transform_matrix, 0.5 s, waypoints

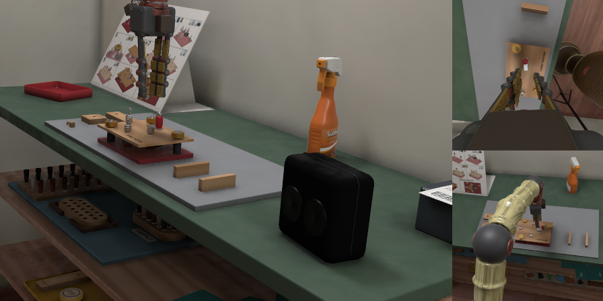R 592 36 165, 0 0 -100, -94 -34 0, 30. Base. Camera 68 -1362 435, 44 86 -26, 89 -44 7
matrix: 0.340 -0.940 0.000 0.592 -0.940 -0.340 -0.005 0.036 0.004 0.001 -1.000 0.165; gripper: 0.030
base: 0.000 0.000 0.000

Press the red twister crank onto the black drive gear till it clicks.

matrix: 0.340 -0.940 -0.009 0.574 -0.940 -0.340 -0.008 0.035 0.005 0.011 -1.000 0.202; gripper: 0.090
